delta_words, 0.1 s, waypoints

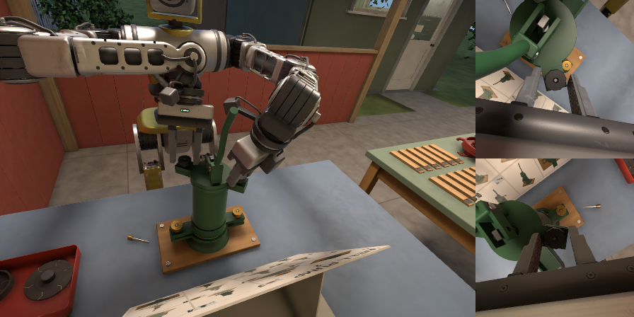R -85 319 427, 0 93 -37, -100 0 -1, 40. L 40 319 383, -27 93 26, 69 0 73, 40. Base. Camera 570, 6 58 81, 99 -11 0

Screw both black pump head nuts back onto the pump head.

R right 0 ccw 1 L tipaway 0
